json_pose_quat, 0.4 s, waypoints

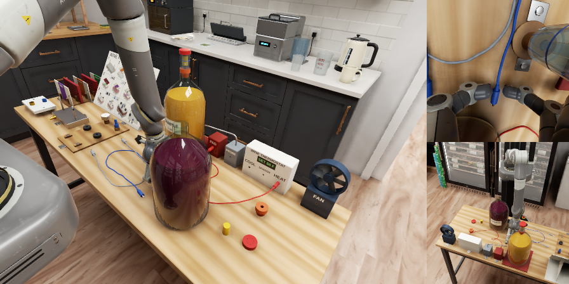R 535 103 5, 10 -7 -99, 99 -6 10, 16, tips 0 -21 157, 30 125 157, 0 18 160, -30 125 157. Base. Camera 53 -359 610, 72 40 -56, 52 -85 6
{"arm": {"position": [0.535, 0.103, 0.005], "rotation": [0.058, 0.728, 0.683, 0.013], "gripper": 0.016, "thumb": [0.000, -0.021, 0.157], "index": [0.030, 0.125, 0.157], "middle": [0.000, 0.018, 0.160], "ring": [-0.030, 0.125, 0.157]}, "base": [0.000, 0.000, 0.000]}

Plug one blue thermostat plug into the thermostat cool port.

{"arm": {"gripper": 0.003, "thumb": [0.000, -0.016, 0.158], "middle": [0.000, 0.010, 0.160]}}
